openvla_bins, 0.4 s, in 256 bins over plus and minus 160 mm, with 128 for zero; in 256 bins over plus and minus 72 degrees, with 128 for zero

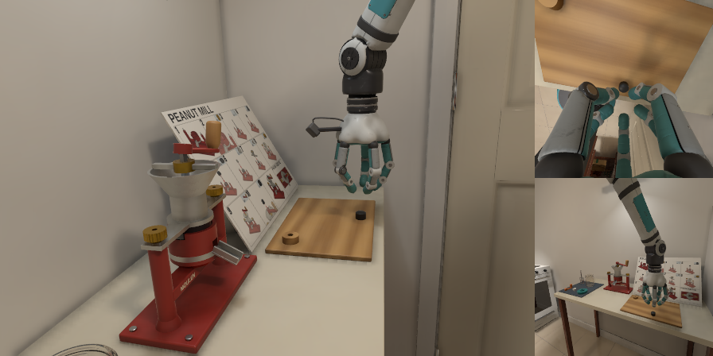R 196 12 790, 6 96 27, 85 -19 49, 34, tips 0 -25 146, 24 -8 147, 15 20 147, -15 20 147, -23 -8 147. Base. Camera 320, -6 -96 -27

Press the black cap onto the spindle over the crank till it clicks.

129 147 133 128 128 128 56 128 128 128 128 128 128 128 128 128 128 128 128 128 128 128 128 128 128
